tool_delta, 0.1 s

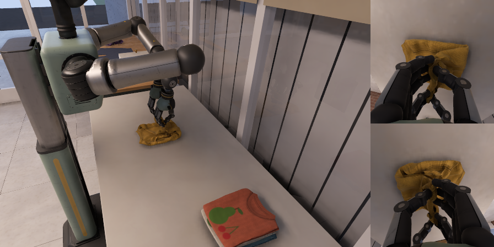R -107 649 997, -16 99 2, -90 -14 -41, 5, tips 0 -9 142, 23 8 145, 0 14 147, -23 7 145. L -151 649 1095, -11 98 -14, 90 16 40, 5, tips 0 9 142, 23 -5 144, 0 -13 147, -23 -8 145. Base. Camera 754, 0 55 83, 100 -1 0

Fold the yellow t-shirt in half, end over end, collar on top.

R501513517498500500495t500506497i500498499m500492497r500499499 L501488517500500500495t500494497i500501500m500507497r500503499 B500500500
